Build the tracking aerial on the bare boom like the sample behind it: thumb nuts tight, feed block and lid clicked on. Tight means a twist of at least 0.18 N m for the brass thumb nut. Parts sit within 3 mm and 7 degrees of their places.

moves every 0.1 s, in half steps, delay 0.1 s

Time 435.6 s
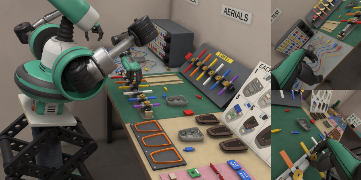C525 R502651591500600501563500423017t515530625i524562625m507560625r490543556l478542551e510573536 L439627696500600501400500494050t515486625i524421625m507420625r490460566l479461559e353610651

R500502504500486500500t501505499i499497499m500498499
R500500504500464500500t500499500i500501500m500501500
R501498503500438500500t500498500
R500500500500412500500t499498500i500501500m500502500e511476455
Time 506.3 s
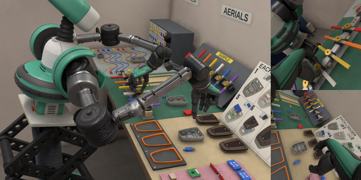C525 R560626479500600500560500580050t515514625i524579625m507580625r490541566l479540559e478614430 L508652573499600499600500491017t516469624i523436625m506437625r490457556l478459551e471600621

L499494502500494500500t499491497i499504499m500505498
L499494502500486500500t500497499i500502499m500502499
L499494502500464500500t500501500i500499500m500499500e492482516
L499494502500438500500i500499500m500499500e483474532
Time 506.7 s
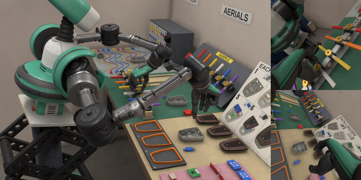C525 R560626478500600500560500580050t515514625i524579625m507580625r490541566l479540559e478614430 L508652574499600499600500496018t515469624i524435625m506437626r490457556l478459551e471600622

L499494502500412500500t501501500i500498500m500498500
L499498504500394500500t501502500i500498500m500498500
L499500504500386500500t501505500i500495500m500494500r500500501l500500501
L497500503498384499500t500506500m500494500r500502504l500501503e435494591
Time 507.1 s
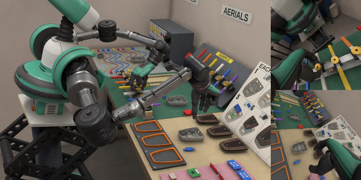C525 R560626478500600500560500580050t515514625i524579625m507580625r490541566l479540559e478614430 L508651574500600500585500552023t515472624i524433625m506434626r490457556l478459551e465598632

L497500501498384499500r500503505l501503504
L497500501498384499500r500502506l501502505e423466573
L497502501498382499500
L498500499498384499500l500501502e430434538
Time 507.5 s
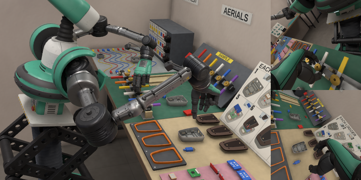C525 R560626479500600500560500580050t515514625i524579625m507580625r490541566l479540559e478614430 L508651574500600500518500598033t515477624i524429625m506428626r490460561l479461555e451594649

L496498499498398499500r500500502l500500502
L496498499498412499500r500500502e457404488
L499500497499422497500r500500502
L499498497501432498500r500500502l500500502
